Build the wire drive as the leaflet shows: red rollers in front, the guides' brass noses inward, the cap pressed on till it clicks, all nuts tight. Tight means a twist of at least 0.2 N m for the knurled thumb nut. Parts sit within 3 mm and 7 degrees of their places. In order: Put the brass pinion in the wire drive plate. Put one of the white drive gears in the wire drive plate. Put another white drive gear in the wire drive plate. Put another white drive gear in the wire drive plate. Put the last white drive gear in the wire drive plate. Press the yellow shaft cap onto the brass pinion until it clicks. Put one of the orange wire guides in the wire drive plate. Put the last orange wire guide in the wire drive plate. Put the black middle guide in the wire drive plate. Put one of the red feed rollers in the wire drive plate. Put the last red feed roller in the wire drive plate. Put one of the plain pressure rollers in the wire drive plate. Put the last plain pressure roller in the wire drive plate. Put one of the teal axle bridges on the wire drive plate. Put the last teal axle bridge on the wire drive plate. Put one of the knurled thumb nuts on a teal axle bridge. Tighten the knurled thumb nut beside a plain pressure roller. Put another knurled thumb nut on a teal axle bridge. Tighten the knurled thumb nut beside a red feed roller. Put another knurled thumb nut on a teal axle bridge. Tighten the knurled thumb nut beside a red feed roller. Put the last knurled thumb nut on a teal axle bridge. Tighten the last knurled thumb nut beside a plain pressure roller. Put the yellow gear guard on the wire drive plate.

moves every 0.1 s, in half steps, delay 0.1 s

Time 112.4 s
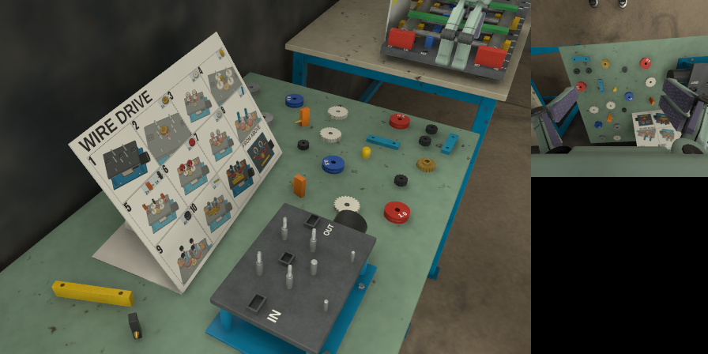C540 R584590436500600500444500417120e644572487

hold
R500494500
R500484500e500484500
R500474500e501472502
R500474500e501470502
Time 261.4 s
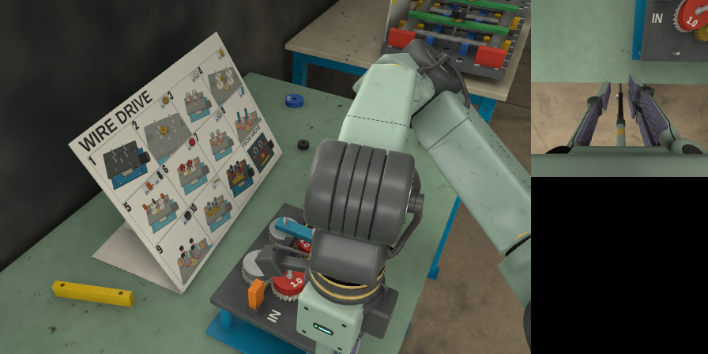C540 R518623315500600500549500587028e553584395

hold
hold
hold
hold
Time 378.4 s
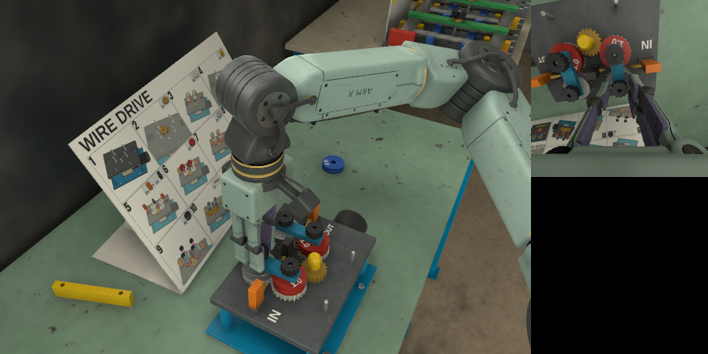C540 R498630362500600500443500418024e577588403

hold
hold
R500500500500508500500
R500500500500550500500
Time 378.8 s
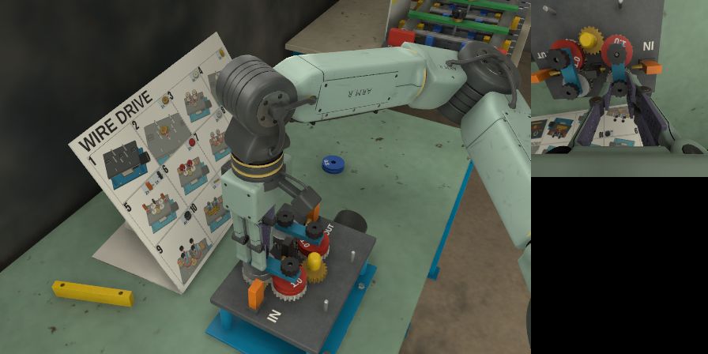C540 R498630362500600500443500418023e577588403

R500500500500594500500
R500500500500616500500
R500500500500620500500
R500500500500622500500e506474491
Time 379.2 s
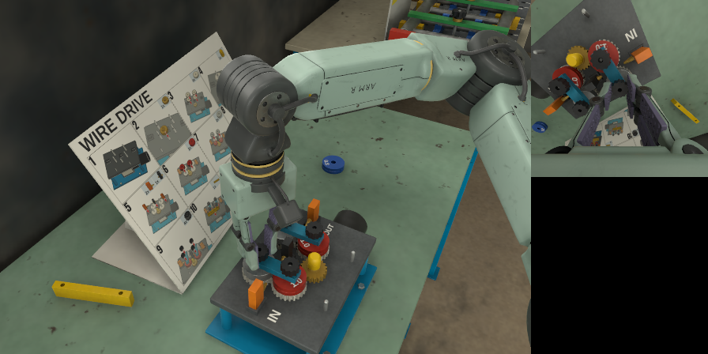C540 R498630362500600500408500461023e579582401

R498500500500624500500e498498500
R498500500500622500500e498498498
R498500500500620500500e496504501
R498500500500620500500e498498498
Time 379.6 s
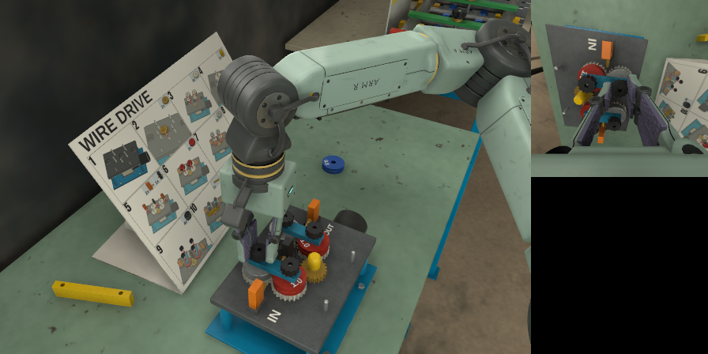C540 R498630362500600500418500557023e580579400

R498500500500622500500e498500500
R498500500500622500500e498500500
R498500500500620500500e500498500
R498500500500618500500e496504501
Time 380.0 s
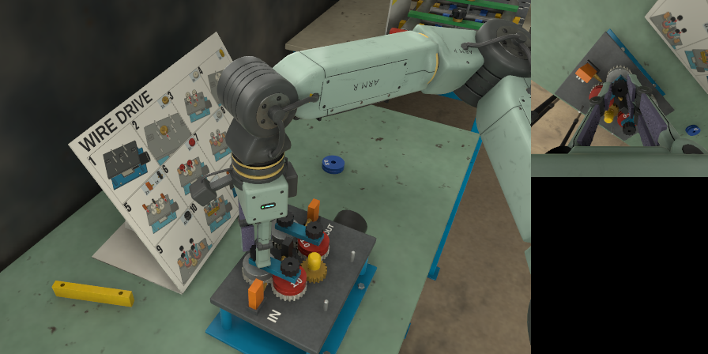C540 R498630362500600500494500600023e580579400

R498502502500622500500e500498498
R498502502500622500500e500502500
R498502502500622500500e500500500
R498502502500622500500e500502502
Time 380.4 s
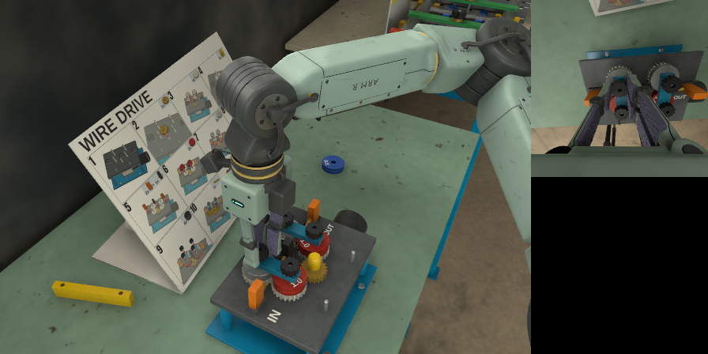C540 R498630362500600500565500576023e579579400

R498502502500620500500e500504502
R500502502500622502500e504498499
R500502502500620502500e504498499
R500502502500624500500e504492497
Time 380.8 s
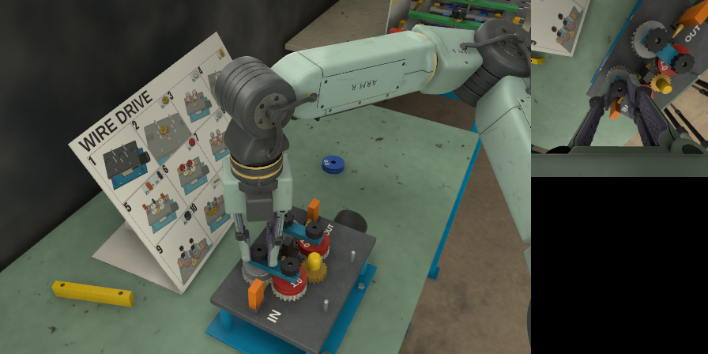C540 R498630362500600500600500497023e579579400

R500502502500616500510
R500502502500570500507
R500502502500528500500
R500500500
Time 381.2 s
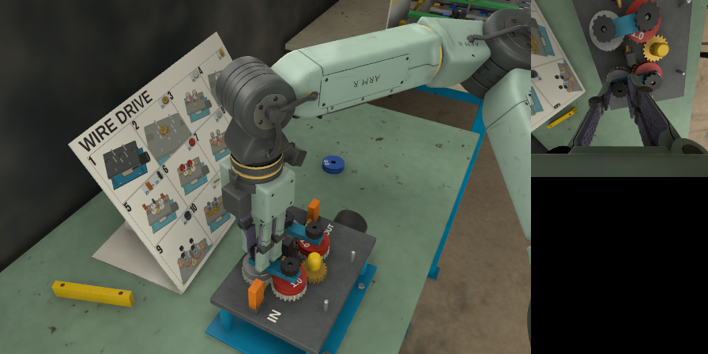C540 R498630362500600500569500428030e581574398

hold
hold
R500500498500454500500e494526511
R500500498500408500500
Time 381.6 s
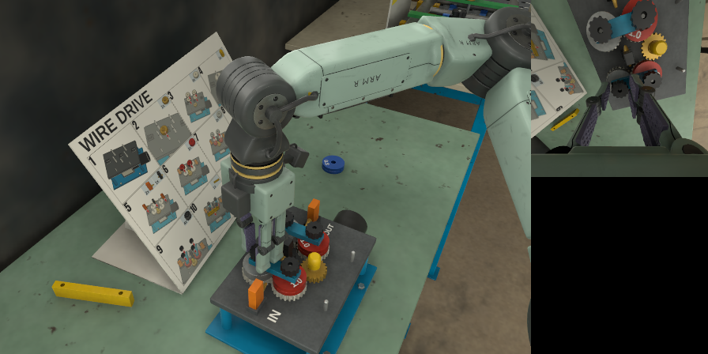C540 R498630362500600500577500437031e580576399

R500500500500390500500
R500500500500388500500
R500500500500390500500e485548515
R500500500500390500500e489528508
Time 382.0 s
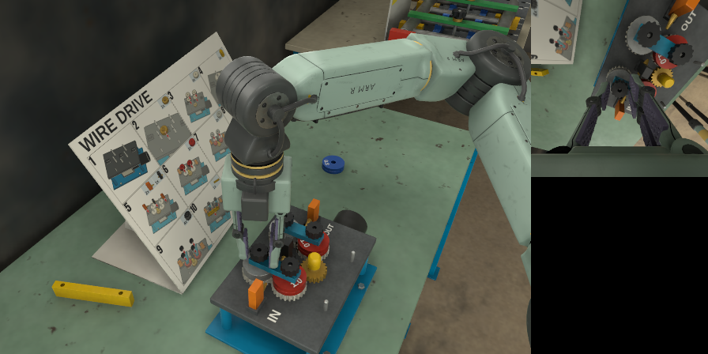C540 R498630362500600500599500514031e577586402

R500500500502390500500e496508503
R502500500502388500500e502496500
R500500500500388500500e500500500
R500500500500388500500e504496499
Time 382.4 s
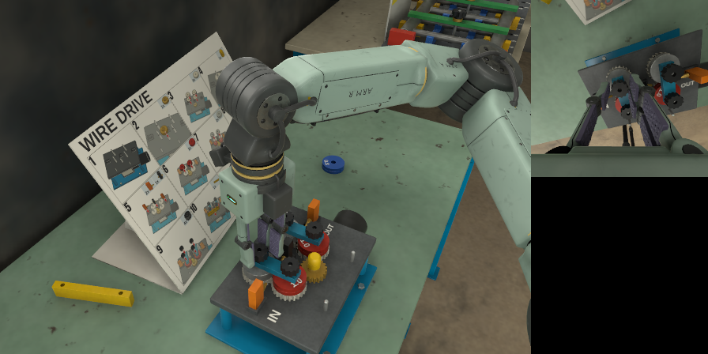C540 R498630362500600500559500581031e577587403

R500500500500388500500e500500500
R500500500500390500500e502498500
R500500500500388500500e500500500
R500500500500388500500e496508501
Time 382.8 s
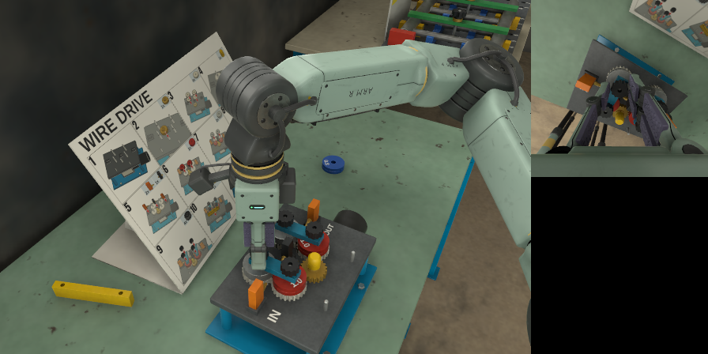C540 R498630362500600500481500598031e577587403

R500500500500388500500e498502500
R500500500500390500500e498502500
R500500500500390500500e502494498
R500502500500390500500e500502500
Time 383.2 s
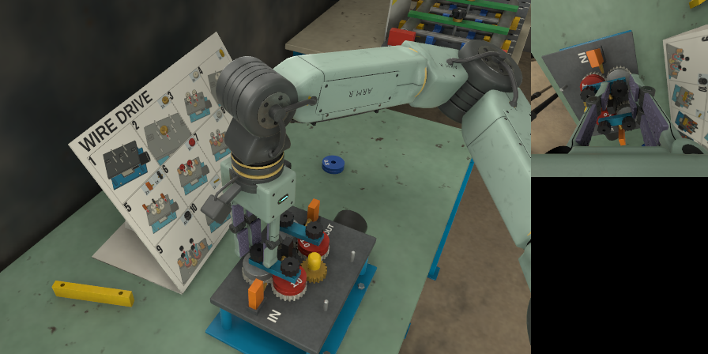C540 R498630362500600500415500552031e577587403

R500500500500390500500e500496498
R500500500500390500500e498502500
R500500500502388500500e500494498
R500500500500390500500
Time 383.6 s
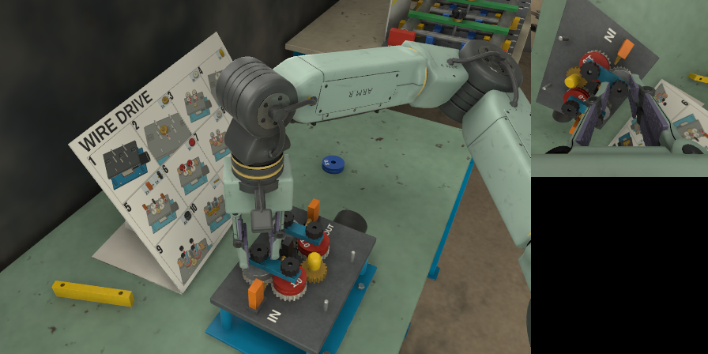C540 R498630362500600500404500473031e577587403

R500500500500390500500e500500500
R500500500500396500469e500500500
R502500500502434500500
R500500500
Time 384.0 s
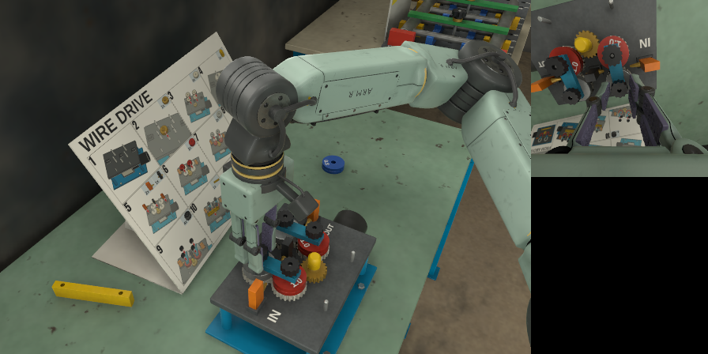C540 R498630362500600500442500419026e577588403

hold
hold
hold
R498500500500508500500
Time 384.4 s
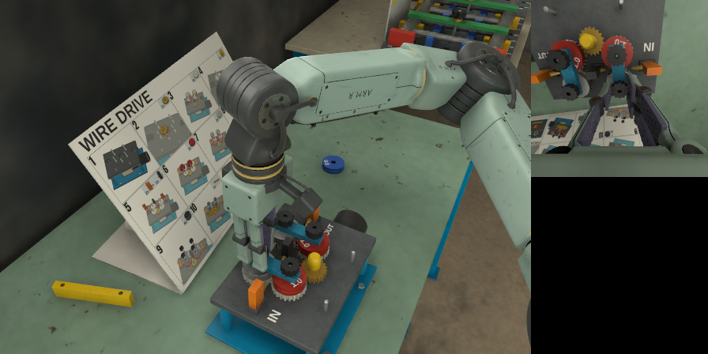C540 R498630362500600500444500417023e576589403

R498500500500550500500
R498500500500596500500
R498500500500618500500
R498500500500624500500
